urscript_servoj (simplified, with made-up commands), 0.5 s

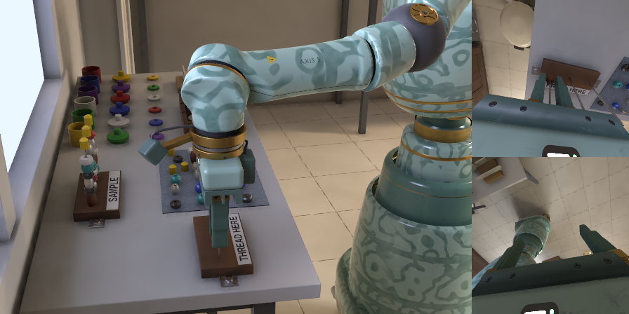R joints 1 120 20 136 -88 90 -157, 334 -307 276, 0 0 -100, 0 -100 0, 110. L joints 61 55 -35 45 94 -108 21, 510 615 57, 1 1 -100, 12 -99 -1, 19. Torso joints 283. Camera 501 1329 520, -2 -90 -44, -100 2 -1
right: servoj([0.0219, 2.0999, 0.3535, 2.3688, -1.5393, 1.5742, -2.7356])
right: rq_move(0)
left: servoj([1.0709, 0.9645, -0.6156, 0.7854, 1.6463, -1.8777, 0.3647])
left: rq_move(210)
set_torso([0.283])

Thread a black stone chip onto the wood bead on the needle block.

right: servoj([0.0236, 2.0988, 0.3522, 2.3695, -1.5400, 1.5750, -2.7361])
left: servoj([1.0920, 0.9932, -0.6085, 0.8421, 1.6927, -1.9597, 0.4297])
left: rq_move(190)
